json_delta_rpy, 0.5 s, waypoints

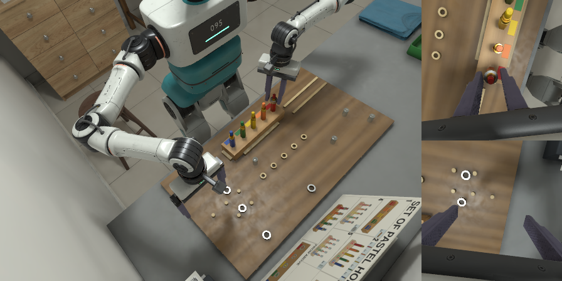R 494 -358 174, 0 0 -100, 6 -100 0, 128. L 346 71 127, 3 -13 -99, -90 -44 3, 34. Base. Camera 809 -448 970, -48 24 -84, 62 77 -14

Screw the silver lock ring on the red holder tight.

{"right": {"position": {"x": 0.3, "y": 0.2, "z": 0.2}}, "left": {"position": {"x": 0.2, "y": 0.2, "z": 0.1}, "rotation": {"roll": 2.4, "pitch": 3.5, "yaw": 67.6}}}
